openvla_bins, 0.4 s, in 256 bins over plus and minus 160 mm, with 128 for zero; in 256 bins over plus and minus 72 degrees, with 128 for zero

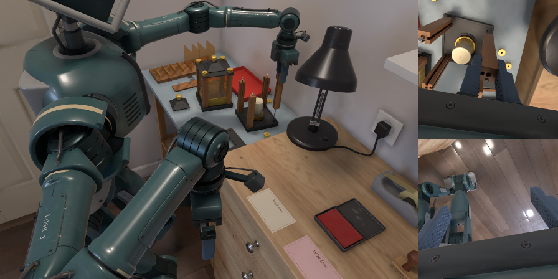R -9 160 604, 0 75 66, 13 66 -74, 110. L 258 -223 1150, 1 76 65, 30 62 -72, 19. Base. Camera 1597, 0 -75 -67

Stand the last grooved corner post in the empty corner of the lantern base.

128 128 128 128 128 128 255 127 157 153 128 128 128 22 128 128 128
